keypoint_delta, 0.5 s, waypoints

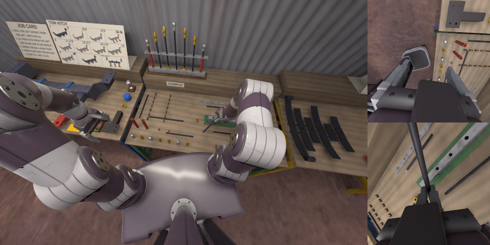R 256 737 461, 8 87 48, 71 28 -65, 11. L -389 543 255, 0 100 0, 28 0 96, 94. Base. Camera 905, 0 87 48, 100 0 0

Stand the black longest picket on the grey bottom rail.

R624473476482438562474433593 L500500499501500501501500501
